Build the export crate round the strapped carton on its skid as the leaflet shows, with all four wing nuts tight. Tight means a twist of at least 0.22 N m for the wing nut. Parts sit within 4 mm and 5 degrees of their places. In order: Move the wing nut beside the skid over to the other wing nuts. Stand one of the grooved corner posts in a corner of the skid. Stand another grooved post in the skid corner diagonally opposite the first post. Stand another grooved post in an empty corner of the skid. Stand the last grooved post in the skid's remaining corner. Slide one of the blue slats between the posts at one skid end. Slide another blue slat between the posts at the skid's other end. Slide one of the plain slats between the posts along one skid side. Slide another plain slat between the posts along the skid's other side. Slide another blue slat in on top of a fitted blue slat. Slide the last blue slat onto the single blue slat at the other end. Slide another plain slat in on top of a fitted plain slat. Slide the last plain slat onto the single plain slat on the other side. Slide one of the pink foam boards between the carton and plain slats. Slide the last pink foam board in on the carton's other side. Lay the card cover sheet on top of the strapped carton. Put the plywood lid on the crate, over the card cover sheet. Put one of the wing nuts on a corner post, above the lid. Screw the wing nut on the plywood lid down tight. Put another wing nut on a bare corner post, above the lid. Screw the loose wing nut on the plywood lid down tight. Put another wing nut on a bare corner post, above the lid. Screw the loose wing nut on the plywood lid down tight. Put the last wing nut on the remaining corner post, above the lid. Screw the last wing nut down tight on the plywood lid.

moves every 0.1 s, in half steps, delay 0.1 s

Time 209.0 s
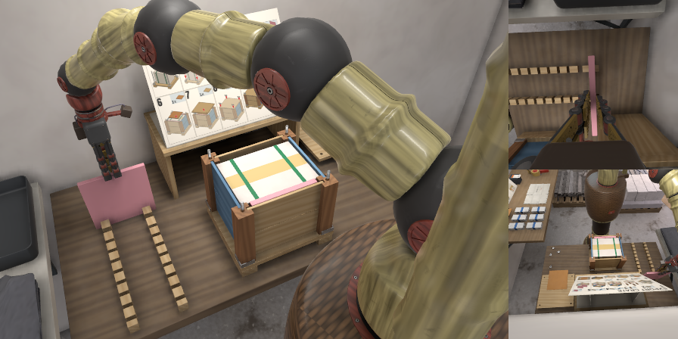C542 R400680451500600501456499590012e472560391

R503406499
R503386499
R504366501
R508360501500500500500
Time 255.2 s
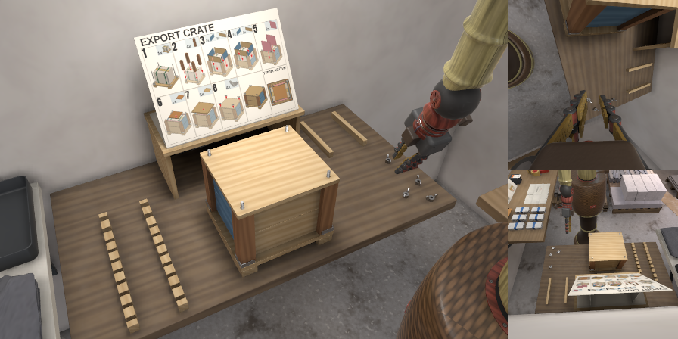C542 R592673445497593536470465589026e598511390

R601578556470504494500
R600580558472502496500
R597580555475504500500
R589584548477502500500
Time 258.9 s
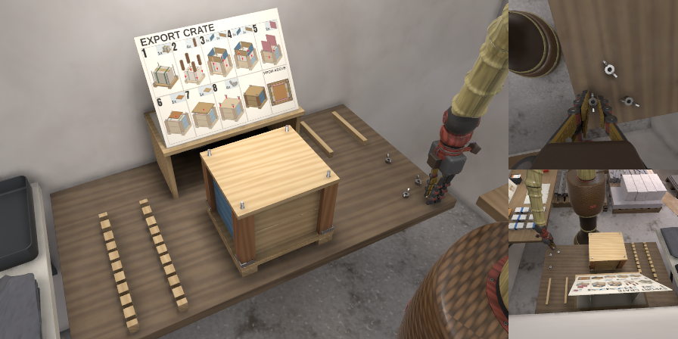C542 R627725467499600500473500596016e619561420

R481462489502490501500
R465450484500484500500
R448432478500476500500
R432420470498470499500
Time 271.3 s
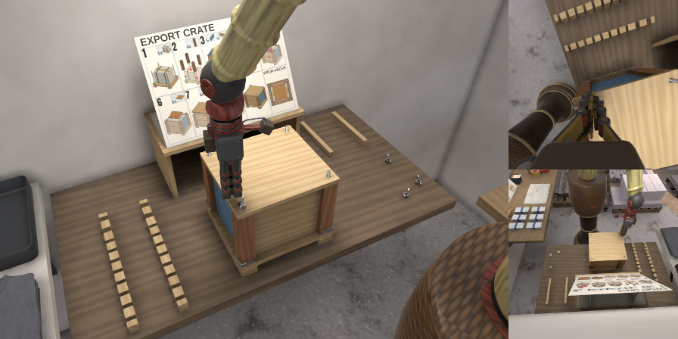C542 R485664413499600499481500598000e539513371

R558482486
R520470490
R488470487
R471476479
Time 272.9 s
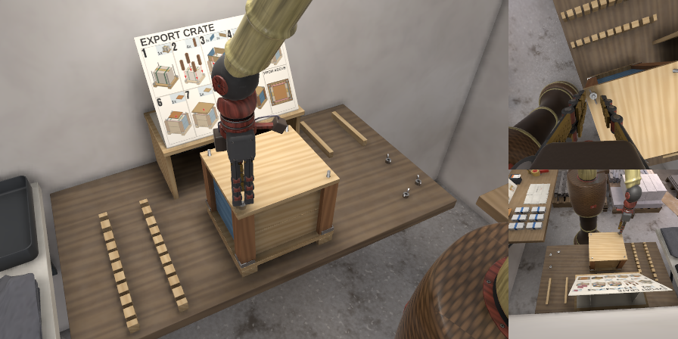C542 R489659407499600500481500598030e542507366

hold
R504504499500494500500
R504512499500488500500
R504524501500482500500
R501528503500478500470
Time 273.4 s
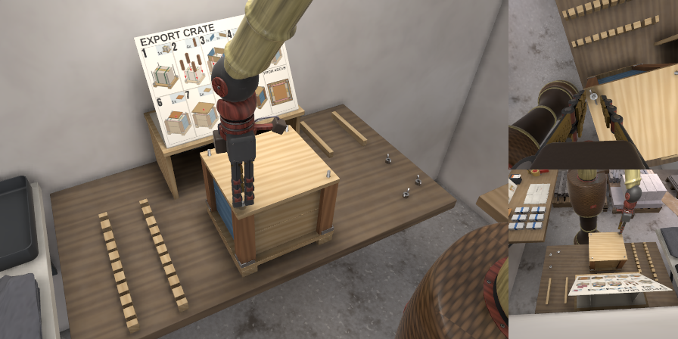C542 R489661407499600500475500597030e541509367

R502528501500480500500
R503520499500484500500
R504508499500490500500
hold
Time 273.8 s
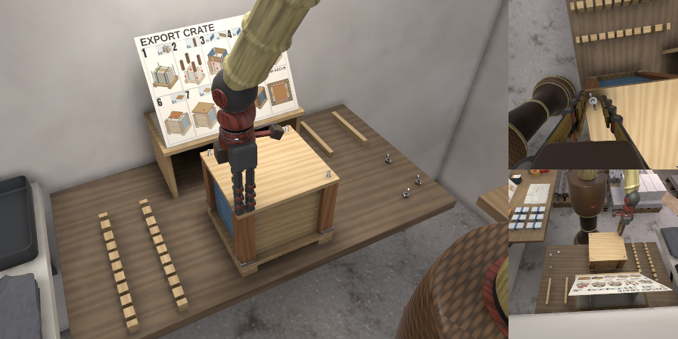C542 R489666407500600500463500593030e539512369

hold
hold
hold
hold
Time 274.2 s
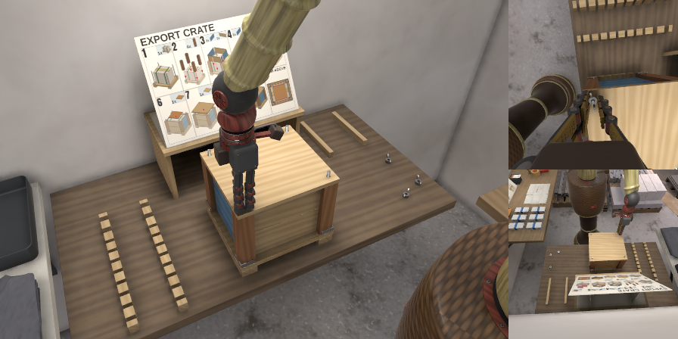C542 R489666407500600500462500593016e539512369

hold
R503496499500540500500
R503496499500580500500
R503496499500602500500
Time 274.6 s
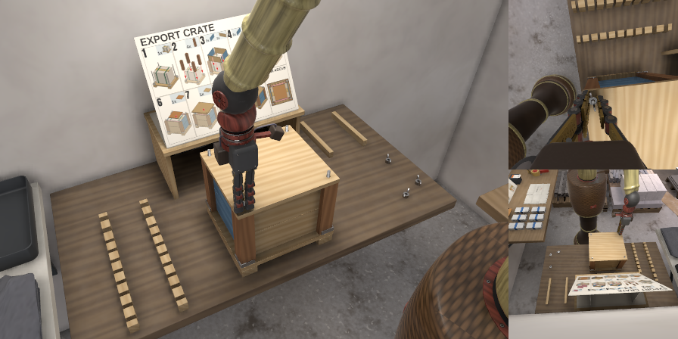C542 R489666407500600500470500595015e539512369

R503496499498604499500
R503496499498604499500
R503496499499604502500
R503496499499604502500
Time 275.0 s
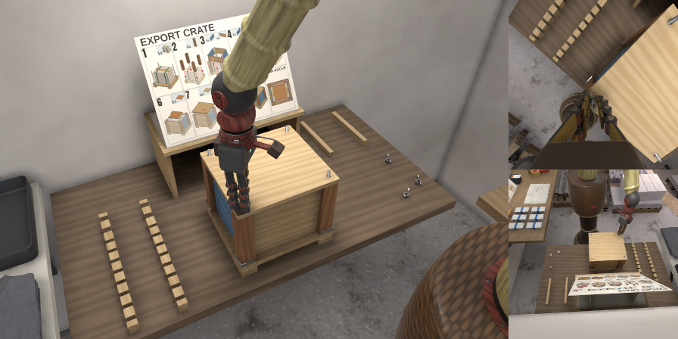C542 R489666407500600500548500588015e539512369

R503496499499602502500
R503496499498594499500
R501496498500584500500
R501496498500578500500
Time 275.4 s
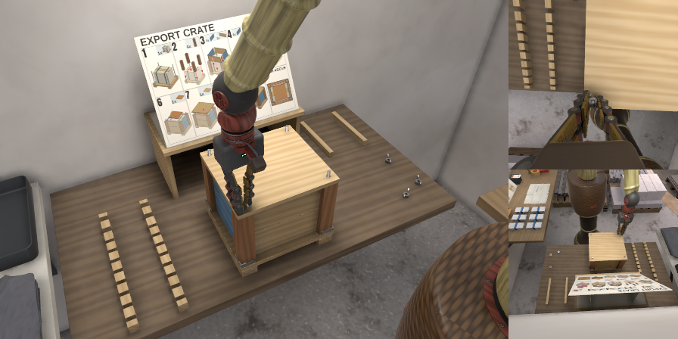C542 R489666407500600500589500545015e539512369

R501496498499576502500
R501496498499576502500
R501496498499572502500
R501496498499556502500
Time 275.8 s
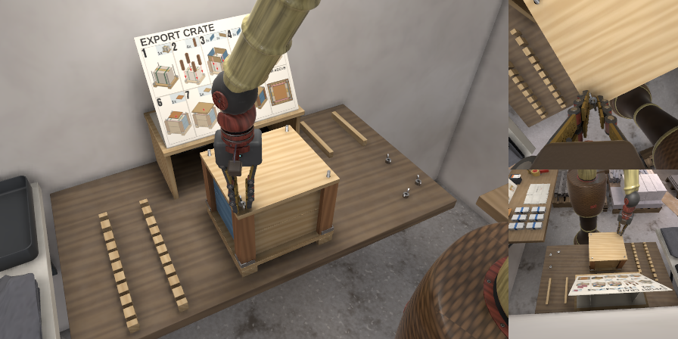C542 R489666407500600500600500494015e539512368

R501496498499540502500
R503496499500484500500
hold
hold
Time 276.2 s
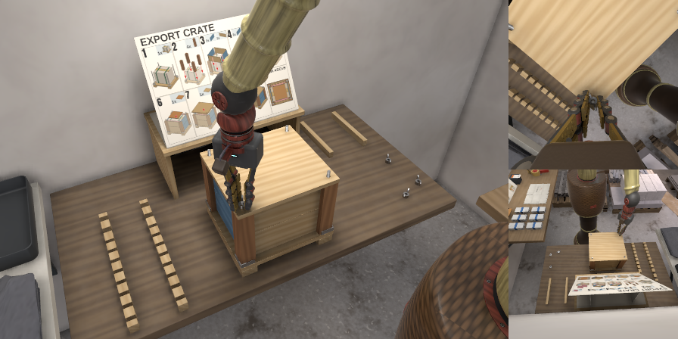C542 R489666407501600500596499472015e539512368

hold
hold
R503496499499496502513
hold
hold
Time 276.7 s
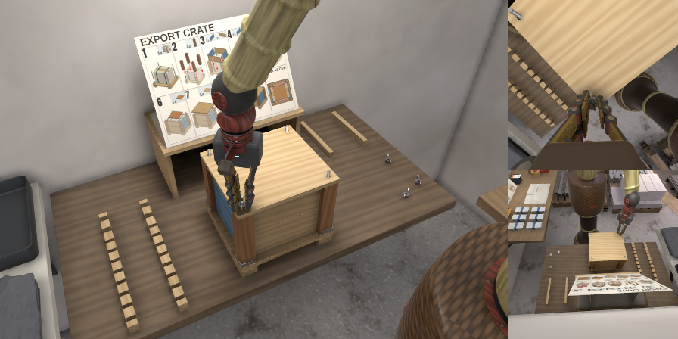C542 R489666407500600500598500480015e539512368

R503496499500498500500
hold
hold
hold
hold
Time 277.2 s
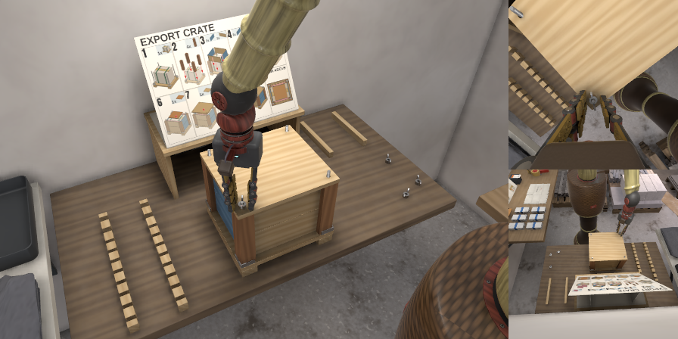C542 R489666407500600500598500481028e539512368

hold
R504488499
R504476499
R504456501
R508440503500496500500
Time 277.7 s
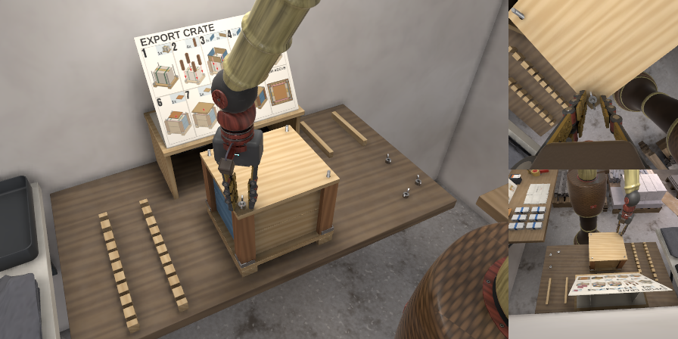C542 R490664407500600500598500481028e540510367

R521432512500488500500
R540434520500476500500
R561446532500462500500
R579462542500450500500
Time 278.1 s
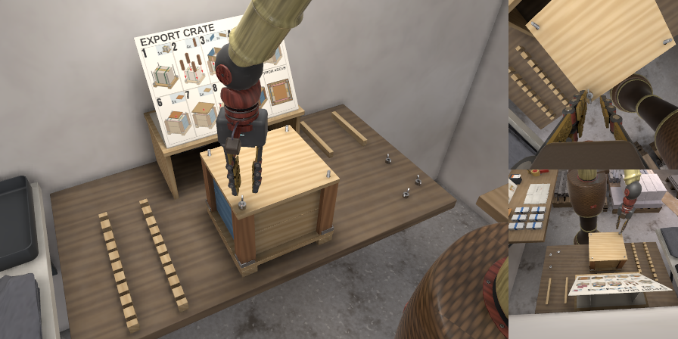C542 R494651410500600501600500492028e549501365

R601488552498438499500
R614508561500428500500
R624522564501420498500
R628524565501418498500
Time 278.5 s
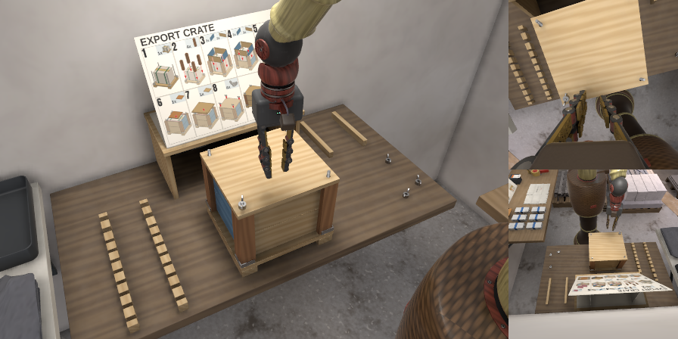C542 R514650421499600500593501536028e559500371

R628526565501418498500
R629528566503418499500
R629526566503416499500
R629526566503416499500
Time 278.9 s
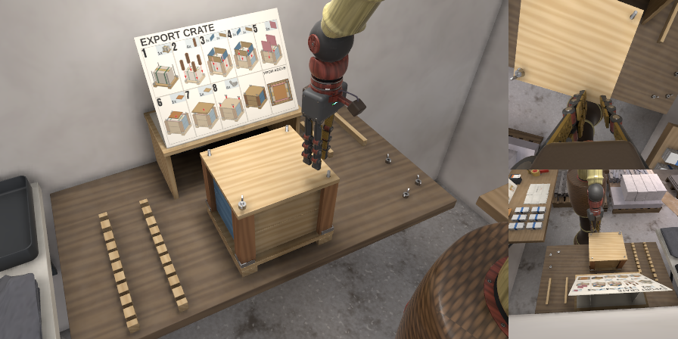C542 R536655433499600499565501576028e568502378

R627526567503416499500
R627528567503418499497
R627528567503418499497
R628528565503418499500
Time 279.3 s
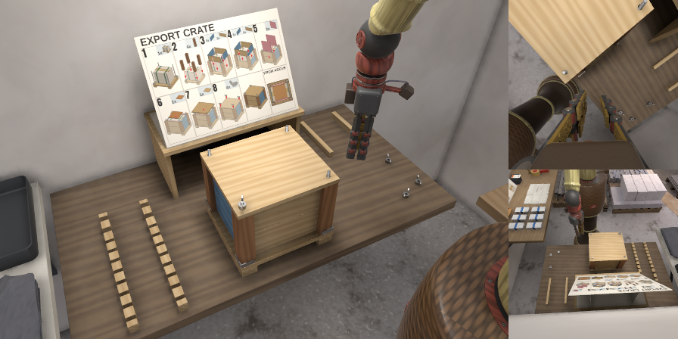C542 R564662448498600499505501600028e584508391

R626526565503416497497
R626528565503418497500
R616534562503422497500
R606544554503430499500
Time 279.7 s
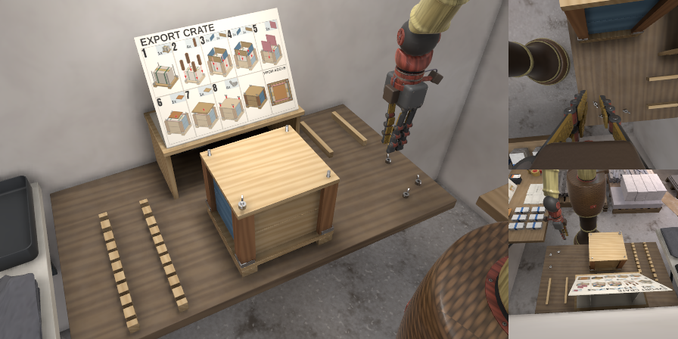C542 R590668462499600499451501587025e597516401

R587562543503442499500
R569580534503454499500
R545602524503468499500
R526616516504480499500
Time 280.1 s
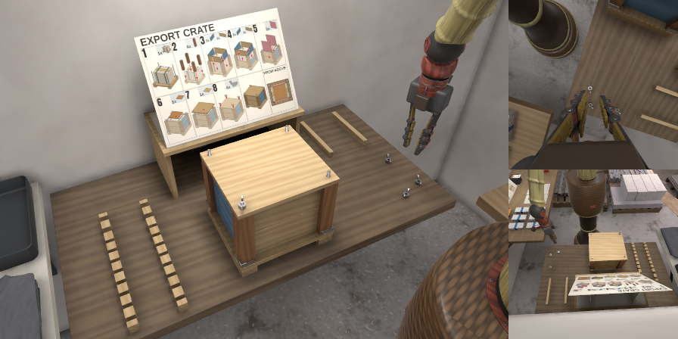C542 R605679470498600498424500565025e604526408

R509624505
R501620498
R498602495
R497580497
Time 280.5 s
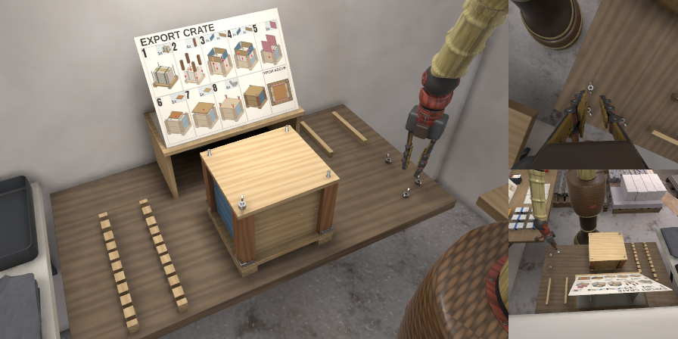C542 R609706472498600499418499557025e607549418

R498552499
R499532497
R499512497
R499502497
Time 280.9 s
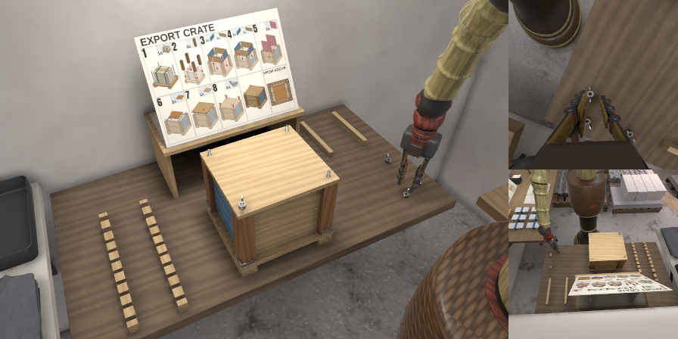C542 R608716472499600500418499558025e607556420

hold
R499496497500500500500
hold
hold
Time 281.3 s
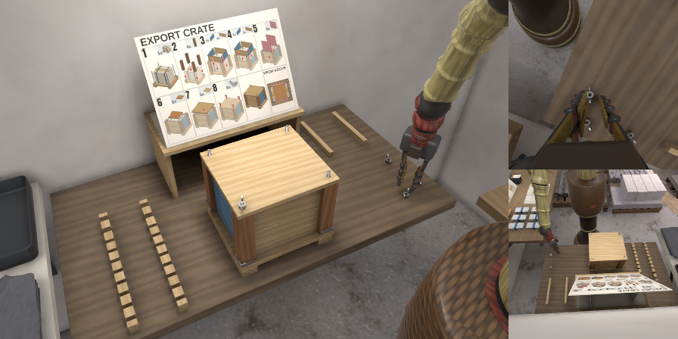C542 R608717472499600500418499558025e607556420

R501504496
R503512492
R504524489501502498500
R504530489501502498475
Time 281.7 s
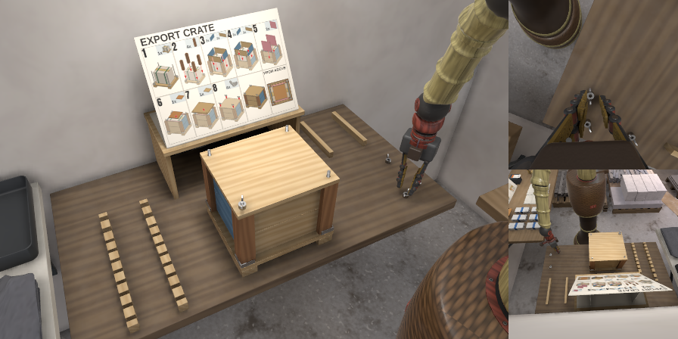C542 R609720472499600500419499558025e607559420

R503528491
R502520494
R501508498
hold
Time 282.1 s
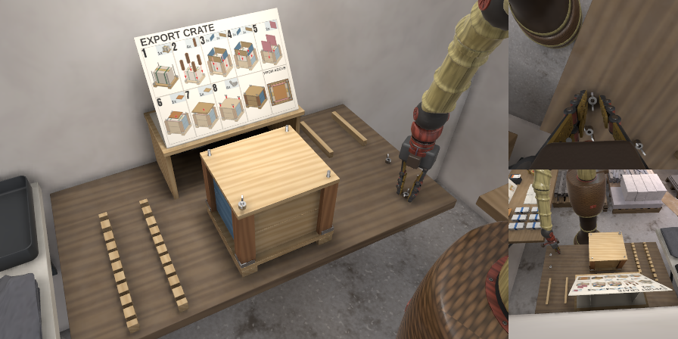C542 R609724471500600500419500558025e607562421

hold
hold
hold
hold
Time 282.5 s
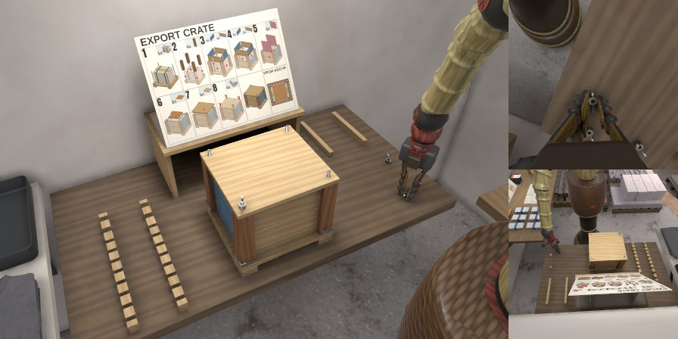C542 R609725471500600500419500558016e607563421

hold
hold
hold
R499494496
R498494495
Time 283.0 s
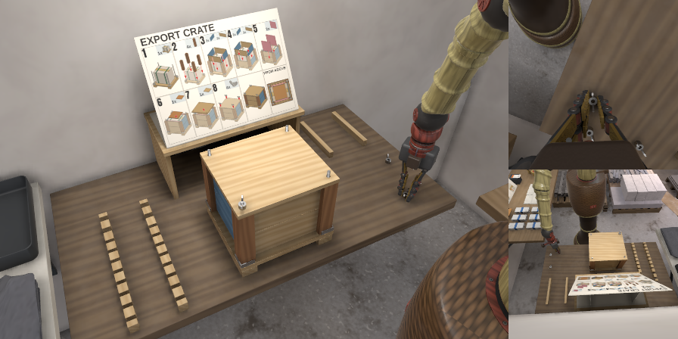C542 R609725471500600500419500558015e607563421

hold
hold
hold
R501486498
R499474497
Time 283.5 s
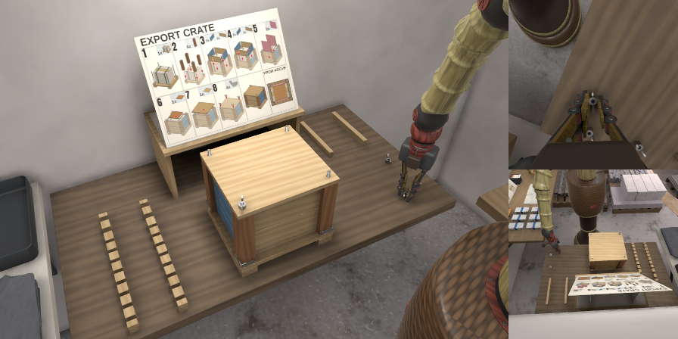C542 R609725470500600500419500558015e607562421

R489454494502496501500
R479436486500490500500
R465414477500484500500
R453398471498478499500
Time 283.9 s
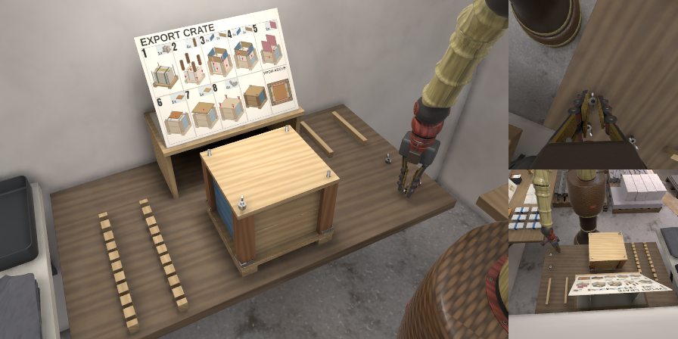C542 R606715469500600501416499555015e604551418

R438384466498472499500
R427378460498468499500
R420378455498464499500
R415380452497462501500
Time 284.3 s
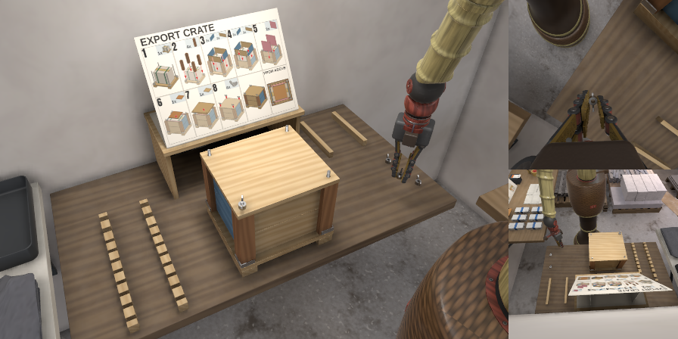C542 R594693462500600501407500537015e595529408

R411386450496460501500
R406392448497460501500
R399404444497460501500
R392416439497460501500
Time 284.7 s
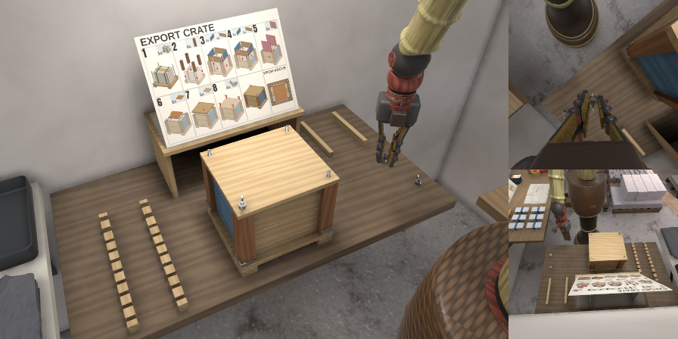C542 R576671452501600501401500511015e585512394

R387432435496462501500
R385446435497462501500
R394466440497466501500
R408482449497472501500
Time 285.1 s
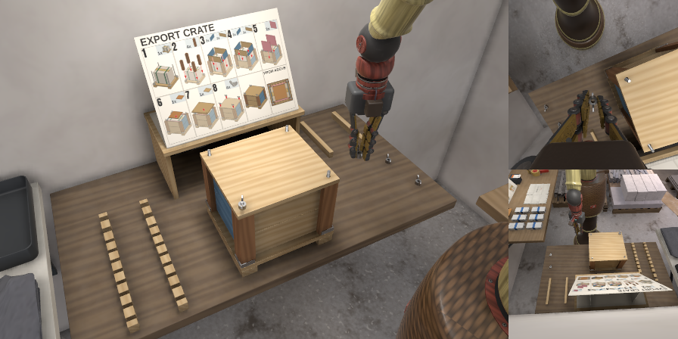C542 R554659440501600501401501485015e574503382

R429498461497480503500
R448504472499484504500
R472510484
R488512492499496502500
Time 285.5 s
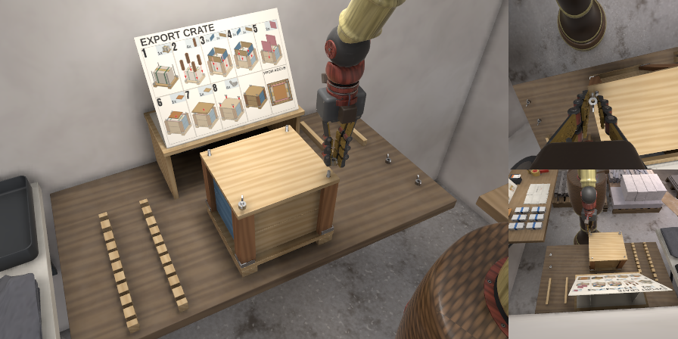C542 R541658433501600500404500472015e569503380

hold
hold
hold
hold
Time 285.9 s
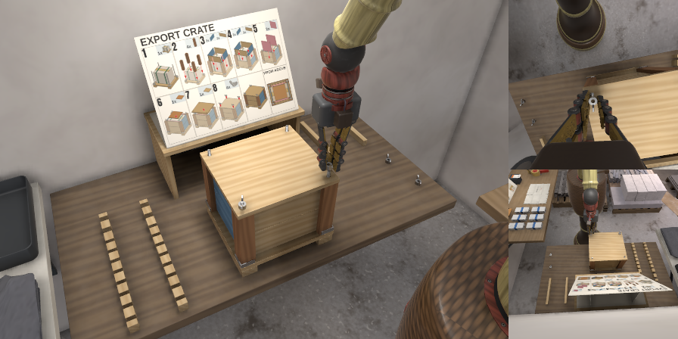C542 R540660432500600499404500471015e568504380

hold
hold
R501498498
hold
R503498499
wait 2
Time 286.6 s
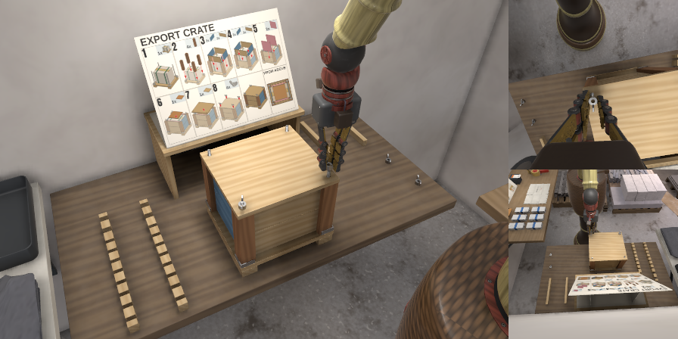C542 R540661432500600499404500470015e568504380

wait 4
R501500498
R503504499
R504508499
R504506499
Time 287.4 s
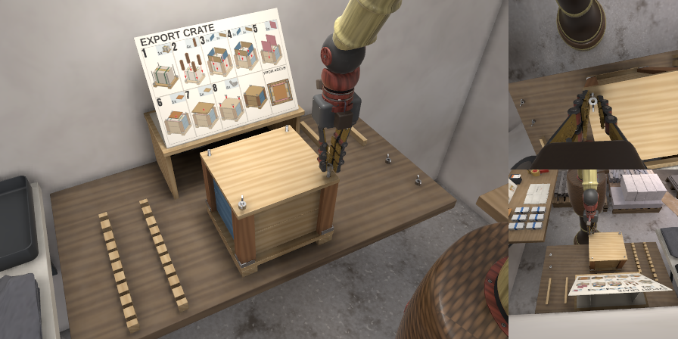C542 R540662432500600499404500470015e568505381

R503504499
R501504498
R501506498
R501508498
